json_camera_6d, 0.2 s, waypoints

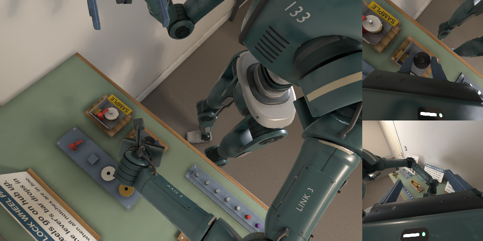R -87 -180 400, 24 94 -26, -94 16 -30, 110. L -102 66 697, 3 -19 98, 97 26 2, 43. Base. Camera 745, 12 -38 -92
{"right": {"position": [-0.087, -0.180, 0.400], "rotation": [0.235, -0.313, -0.920, -0.942, 0.159, -0.295], "gripper": 0.110}, "left": {"position": [-0.102, 0.066, 0.697], "rotation": [0.256, -0.948, -0.188, 0.966, 0.256, 0.022], "gripper": 0.043}, "base": [0.000, 0.000, 0.000]}

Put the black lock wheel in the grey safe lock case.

{"right": {"position": [-0.087, -0.180, 0.400], "rotation": [0.235, -0.313, -0.920, -0.942, 0.159, -0.295], "gripper": 0.110}, "left": {"position": [-0.101, 0.068, 0.702], "rotation": [0.253, -0.948, -0.191, 0.967, 0.256, 0.012], "gripper": 0.033}, "base": [0.000, 0.000, 0.000]}
